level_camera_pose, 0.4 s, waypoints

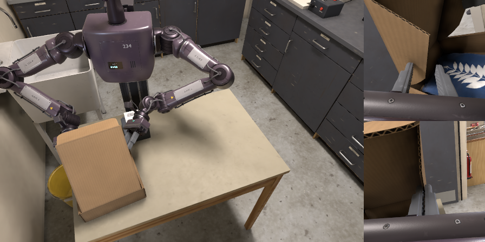R -417 775 503, 29 1 -96, -95 10 -29, 2. L -222 790 580, -36 22 -91, -71 56 42, 37. Base. Camera 1759, 0 74 67, 100 0 0
R396694376529501404405510471002 L444697395464522409429556542037 B500500500

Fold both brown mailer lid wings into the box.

R396696376530504405405510470000 L444698395463522410431558543037
